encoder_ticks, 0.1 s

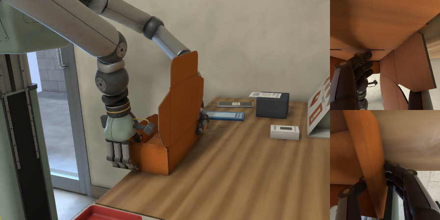R joints 90 33 -123 114 -49 -11 -100, 419 -110 784, 1 18 -98, -8 -98 -18, 23, tips 0 -34 144, 23 5 145, 0 6 145, -23 7 145. L joints 48 55 -81 96 -25 16 -55, 514 109 800, 21 -81 -55, 98 16 13, 47, tips 0 29 145, 23 -38 146, 0 -36 146, -23 -36 146. Torso joints 737. Base. Camera 792 -760 1135, -36 89 -28, 93 37 -5
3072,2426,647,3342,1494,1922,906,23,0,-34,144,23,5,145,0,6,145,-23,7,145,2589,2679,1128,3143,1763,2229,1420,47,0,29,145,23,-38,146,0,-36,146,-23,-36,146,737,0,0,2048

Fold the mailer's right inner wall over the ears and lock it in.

3084,2369,652,3324,1435,1933,963,7,0,-9,136,23,-11,137,0,-8,137,-23,-10,138,2572,2672,1120,3133,1781,2222,1400,32,0,23,144,23,-43,148,0,-36,147,-23,-36,147,737,0,0,2048
